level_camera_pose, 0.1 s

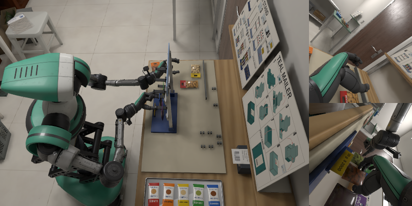R -61 1165 826, 100 2 -6, 6 0 100, 52, tips 15 11 124, 23 77 125, 6 78 125, -10 43 56, -22 41 51. L 47 1139 1053, 100 0 -4, -4 2 -100, 65, tips 15 -6 124, 24 -86 125, 6 -87 125, -10 -41 66, -21 -39 59. Base. Camera 2079, -6 82 57, 100 7 0
R485791457600502494506500600052t500500500i500500500m500500500r500500500l500500500 L512785513600500496496502400065t500500500i500500500m500500500r500500500l500500500 B500500500

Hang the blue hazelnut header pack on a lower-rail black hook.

R485792456600502494506500600038t500501500l501499501 Lt500499500r500500499
